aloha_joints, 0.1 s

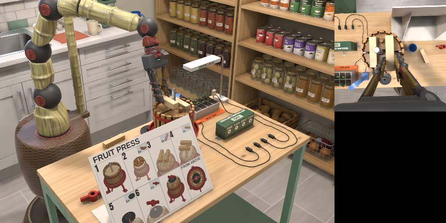R joints -31 -1 19 85 -12 61 -143, 563 270 271, 32 -1 -95, -3 -100 0, 25. Torso joints 16. Base. Camera 1558 -581 948, -65 57 -50, 66 75 -1
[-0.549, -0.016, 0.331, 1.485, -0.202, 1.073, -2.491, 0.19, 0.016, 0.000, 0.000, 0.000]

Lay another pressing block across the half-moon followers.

[-0.546, -0.010, 0.334, 1.483, -0.203, 1.066, -2.492, 0.11, 0.016, 0.000, 0.000, 0.000]
